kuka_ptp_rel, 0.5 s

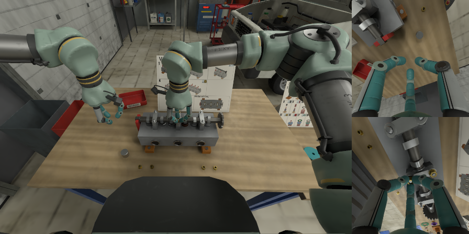R joints 105 15 -101 101 -106 96 -75, 455 -9 1017, 0 0 -100, 64 -77 1, 8, tips 0 -11 147, 11 6 146, -10 6 147. L joints 124 47 -121 116 -98 90 -147, 434 241 1051, 0 0 -100, -100 1 0, 23, tips 0 20 147, 17 -10 147, -17 -10 147. Torso joints 384. Base. Head 0 48. Camera 105 1 1417, 67 0 -74, 0 -100 0

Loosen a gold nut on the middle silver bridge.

R: PTP_REL {A1 2.74, A2 -0.57, A3 -3.68, A4 0.07, A5 4.17, A6 -4.48, A7 -55.73}
R: GRIP(0.0)
R: SET_middle({middle_x -1.0, middle_y -0.7, middle_z -0.6})
L: GRIP(23.7)
